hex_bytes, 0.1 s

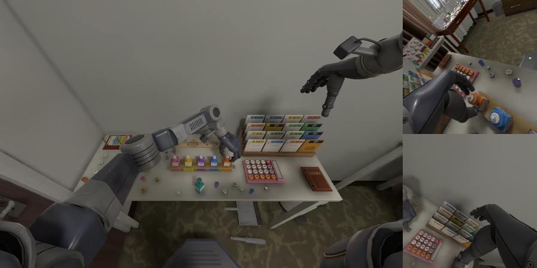R 341 260 370, 0 100 0, 0 0 100, 96, tips 15 -12 123, 21 106 124, 4 106 125, -13 107 122, -28 104 102. L 126 593 387, 0 100 0, -86 0 51, 32, tips 15 -23 124, 24 -70 125, 6 -70 125, -10 -42 60, -22 -40 55. Base. Head 0 48. Camera 694, 0 74 67, 100 0 0

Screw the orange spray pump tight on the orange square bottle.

800800800800800800000800800800800800800800800800800800800800800800800800800800800800A788008008008008008008008008008017F480F7FF806814800800800800800
